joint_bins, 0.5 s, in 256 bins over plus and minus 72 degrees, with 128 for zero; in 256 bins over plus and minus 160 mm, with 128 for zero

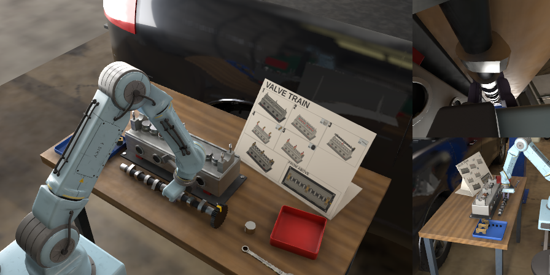R joints 5 39 -14 121 34 40 24, 476 -68 27, -1 27 -96, -100 1 1, 21. Torso joints 493. Base. Camera -224 -666 1030, 63 44 -64, 57 -82 0

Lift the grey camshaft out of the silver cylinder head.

129 130 129 128 132 124 127 155 128 128 128 128
